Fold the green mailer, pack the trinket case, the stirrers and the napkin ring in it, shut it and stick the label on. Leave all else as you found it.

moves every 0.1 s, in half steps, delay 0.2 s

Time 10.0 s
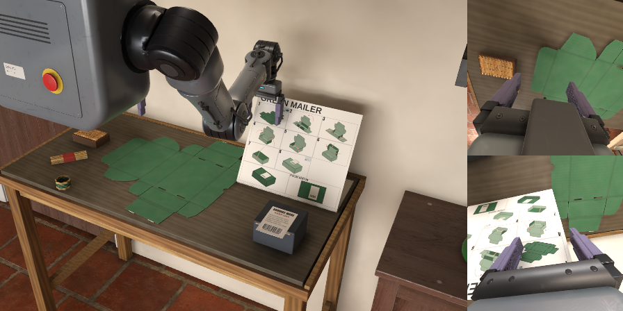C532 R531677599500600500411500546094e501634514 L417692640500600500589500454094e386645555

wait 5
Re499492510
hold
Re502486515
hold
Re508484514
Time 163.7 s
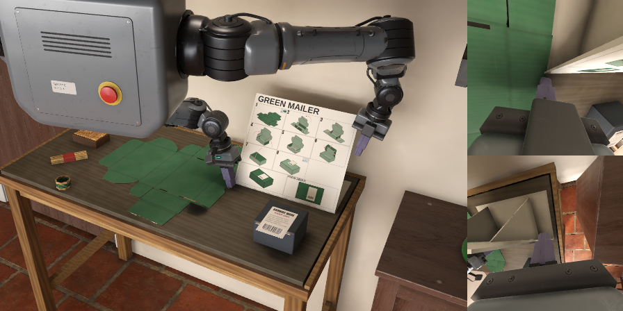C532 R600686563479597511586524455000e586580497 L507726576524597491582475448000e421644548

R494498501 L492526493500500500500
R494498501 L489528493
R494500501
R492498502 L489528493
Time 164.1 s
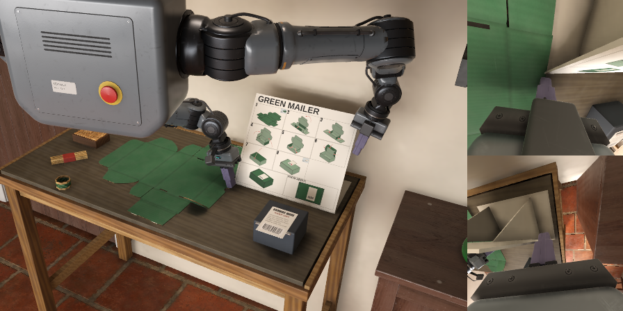C532 R599685564479597511586524455000e586580497 L507726576525596491581474448000e420644548

R489496501
R491494500
R489492501501498502500
R489492501
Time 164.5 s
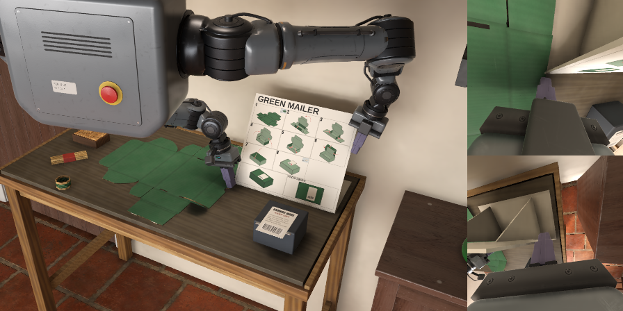C532 R598685565479597511586523455000e586580497 L507726576525596491581474448000e420644548

R489492501
R489492501
R489492501
R488492502
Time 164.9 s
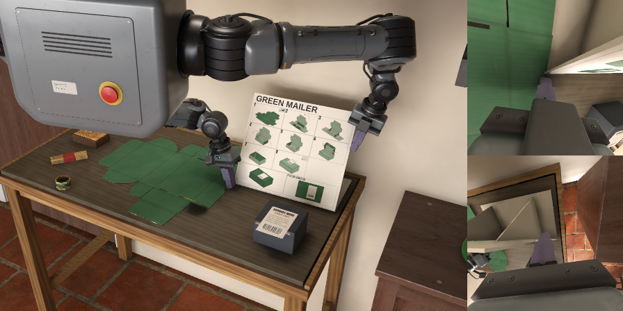C532 R597683565479597511587524456000e586579496 L507726576525596491581474448000e420644548

R489492504
R489492504
R488490502
R488492502
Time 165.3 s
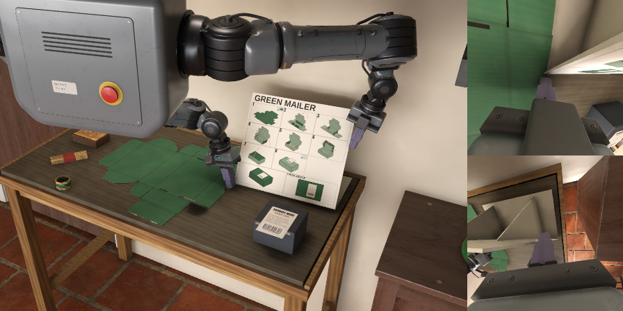C532 R596681566479597511587523456000e586578496 L507726576525596491581474448000e420644548

R489494501
hold
hold
R491500500
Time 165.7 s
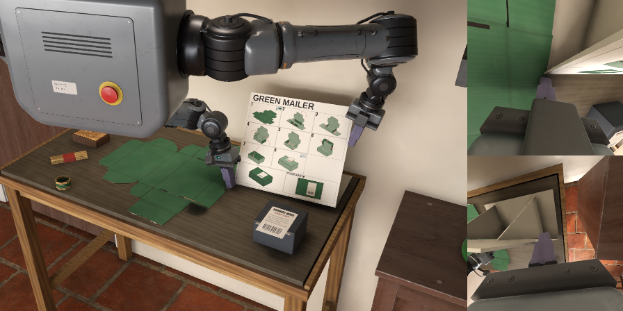C532 R595679566480597511587523456000e586578495 L507726576525596491581474448000e420644548

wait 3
L489528493
R491500500 L489530493
R491498500
R489498501 L488532491
R489498501 L488534491
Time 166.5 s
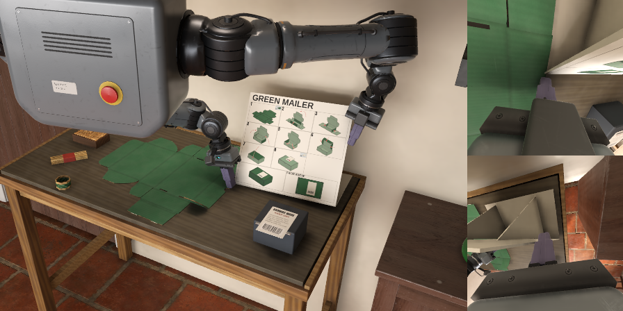C532 R595679566480597511587523456000e586578495 L507726576525596491581474448000e420644548

R489496501 L485536490
R489496501 L485538490
R498504497500500500500 L498502497500500500510
L498502497500500500505
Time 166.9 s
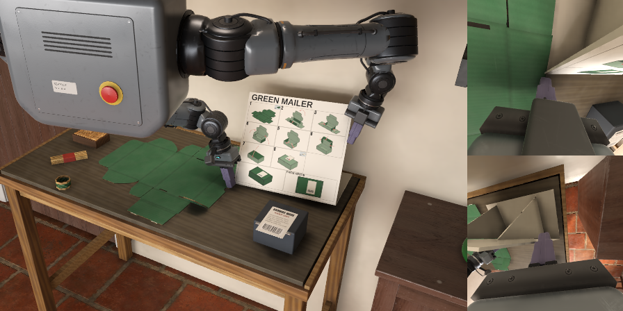C532 R595678567480597511587523456000e586577495 L507726576525596491581474448000e420644548

hold
hold
hold
hold
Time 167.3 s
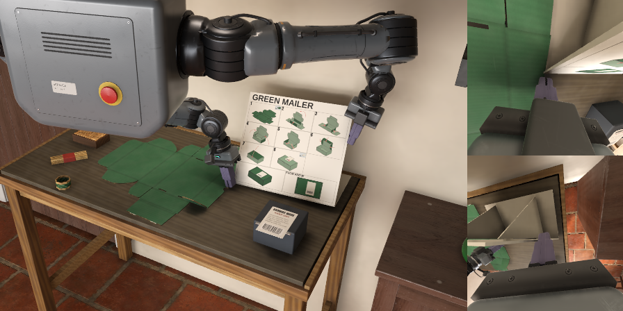C532 R595678566480597511587523456000e586578495 L506725576525596491582474448000e420644548

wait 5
L501510497
L502516496
L504520495
L504524495
L506526494
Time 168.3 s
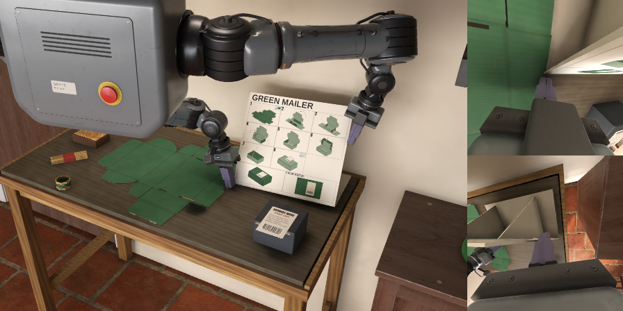C532 R595678566480597511587523456000e586577495 L507726576525596491582474448000e420644548

L505528493
L505530493
hold
R501500497500500500500 L501500497500500500500
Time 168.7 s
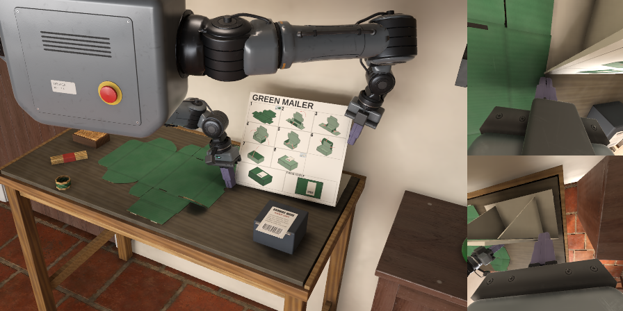C532 R595678567481597511587522455000e586577495 L507726576524597490581475448000e421643548

hold
hold
hold
hold
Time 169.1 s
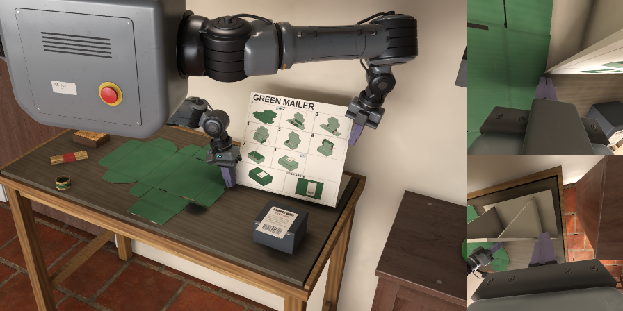C532 R595679566481598511587522455000e586578495 L507726576523597490582475448000e422643548

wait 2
L501506497
R497500499 L498508497
R496500500 L498510497
R496502500499500503500 L497512495
R494502501 L494514494
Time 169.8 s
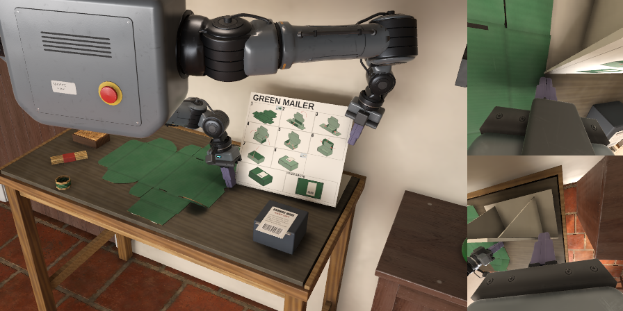C532 R595678566481598511587522455000e586577495 L507726576523597490581475448000e421643548

R493502500 L494516494499500498500
R491502500499498503500 L493518492
L492522493
R487502498 L491526492499498498500
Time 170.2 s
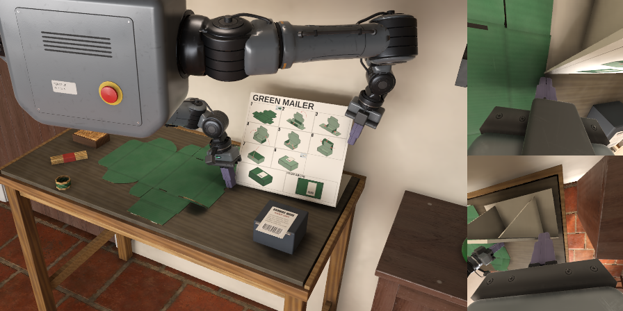C532 R595678567481597511586522455000e586577495 L507726576524597491581474448000e421644548

hold
R486502496500498504500 L491528489
hold
R486502496 L491530489
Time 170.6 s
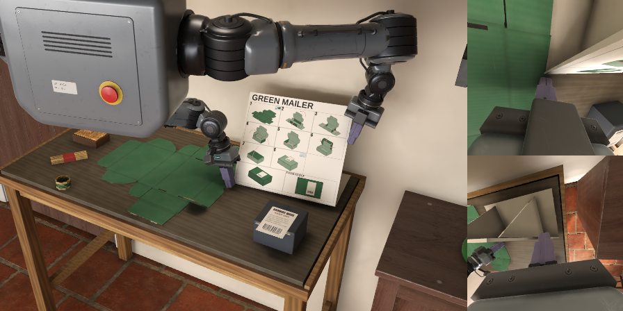C532 R595678567480597511587522455000e586577496 L506726577525596491581474448000e419644548

R486500496
hold
R486500496
R486500496
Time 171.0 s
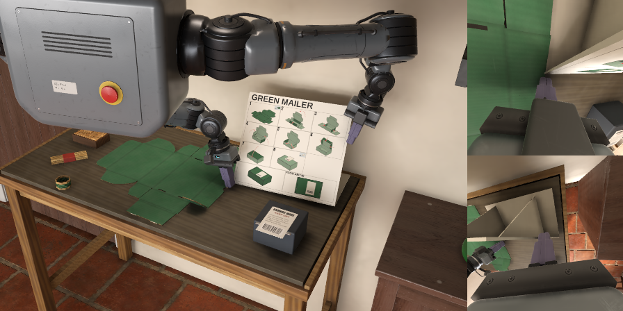C532 R594678567480597511587523455000e586577495 L506726577525596490581474448000e419645548

R486498496
hold
R485500495
R485498495
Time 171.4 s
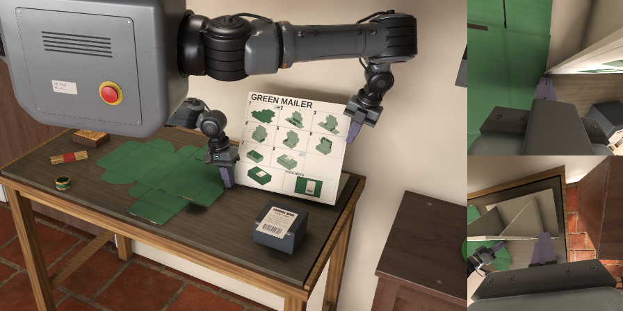C532 R594678568480597512587523455000e586577496 L506726577525596490582474448000e419645548

R485498495
R485500495
R485500495
R485500495
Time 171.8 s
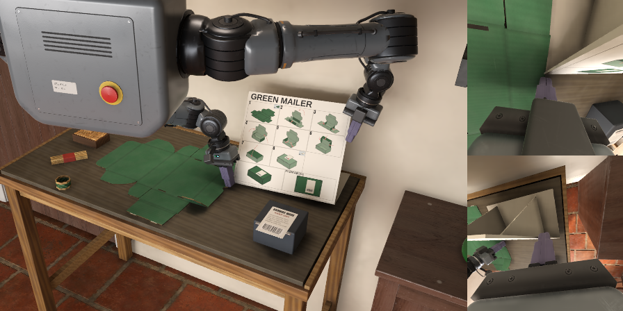C532 R594677568480597512586523455000e586577495 L506725577525596490582474448000e419645548

R485498495
R484498496
hold
R485500495
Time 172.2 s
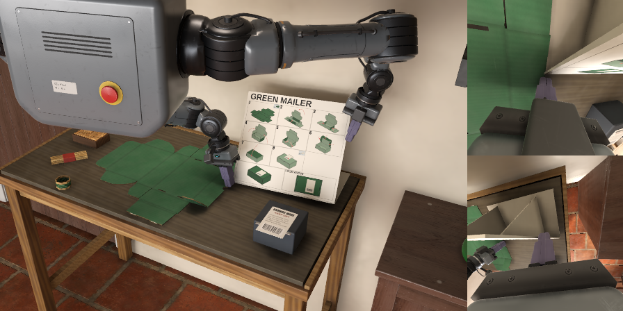C532 R593676568480597512586523455000e586577495 L506725577525596490582474448000e419645548

R485500495
hold
R485502495
hold
